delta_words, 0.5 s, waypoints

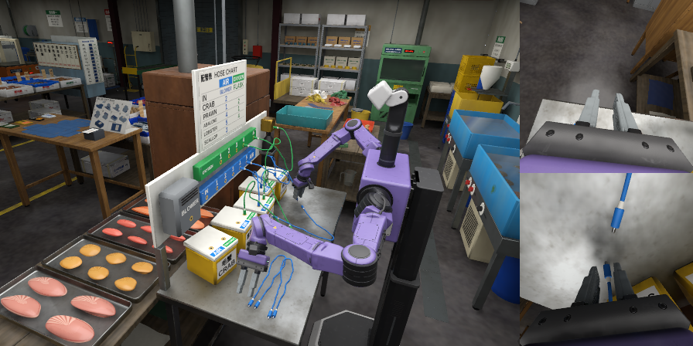R 243 894 1594, -12 98 16, -79 0 -61, 28. L -26 773 750, -24 77 -60, -93 0 37, 28. Base. Camera 929, 1 43 90, 100 -3 0

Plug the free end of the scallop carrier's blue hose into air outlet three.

R left 2 down 2 away 2 tipaway 0 close 28 L right 0 B500500500
